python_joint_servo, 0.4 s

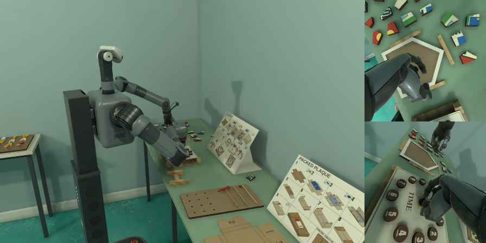R joints 38 25 -62 100 36 -56 14, 503 98 59, 1 1 -100, 51 86 1, 0, tips 17 35 108, 25 58 109, 6 44 75, -13 40 67. L joints 72 77 -94 90 102 -53 111, 601 355 107, 8 -70 -71, -8 -71 70, 14, tips 17 -25 107, 26 -68 109, 6 -44 74, -13 -40 67. Torso joints 706. Base. Camera -291 -1381 830, 46 83 -32, 87 -49 -2
right.servo_j([0.671, 0.432, -1.089, 1.740, 0.636, -0.977, 0.244])
right.gripper.move(0.000)
right.move_thumb(0.017, 0.035, 0.108)
right.move_index(0.025, 0.058, 0.109)
right.move_middle(0.006, 0.044, 0.075)
right.move_ring(-0.013, 0.040, 0.067)
left.servo_j([1.248, 1.347, -1.640, 1.565, 1.787, -0.922, 1.941])
left.gripper.move(0.014)
left.move_thumb(0.017, -0.025, 0.107)
left.move_index(0.026, -0.068, 0.109)
left.move_middle(0.006, -0.044, 0.074)
left.move_ring(-0.013, -0.040, 0.067)
torso.move(0.706)
base.move(0.000, 0.000, 0.000)

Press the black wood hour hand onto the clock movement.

right.servo_j([0.666, 0.429, -1.094, 1.727, 0.632, -0.965, 0.239])
right.move_index(0.025, 0.059, 0.109)
left.servo_j([1.248, 1.345, -1.639, 1.562, 1.789, -0.923, 1.939])
left.move_index(0.026, -0.067, 0.109)
